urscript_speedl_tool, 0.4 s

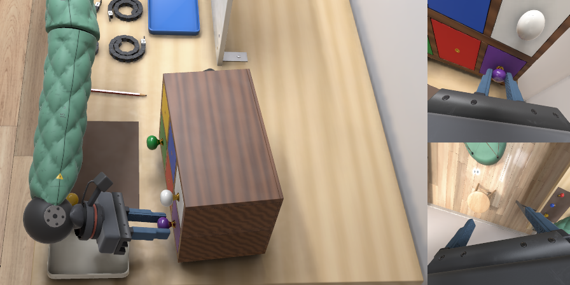R -582 822 759, 0 100 0, 79 0 61, 110. L 20 1151 665, 93 31 17, 23 -18 -96, 29. Camera 1222, 8 80 60, 99 -10 0

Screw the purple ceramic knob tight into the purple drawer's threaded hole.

speedl(in_tool([0.000, 0.000, 0.000, 0.00, 0.00, 0.00]), a=5) # right
rq_move(0) # right
speedl(in_tool([-0.001, -0.001, 0.002, -0.01, 0.01, 2.20]), a=5) # left
rq_move(196) # left
